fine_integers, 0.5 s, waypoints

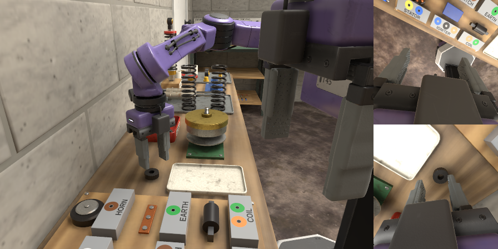R 572 -19 48, -1 0 -100, 84 54 -1, 45. L 452 329 241, 0 1 -100, 0 -100 -1, 94. Base. Camera 592 517 352, -16 -91 -38, -98 18 -1
57198,-1858,4809,-15067,-27442,145,4535,45150,32939,24052,-31363,32,-5,9400,0,0,0

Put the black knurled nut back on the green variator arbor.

58060,-1240,4183,-13621,-28271,-52,4535,45115,32912,24075,-31367,32,-1,9400,3,2,-4
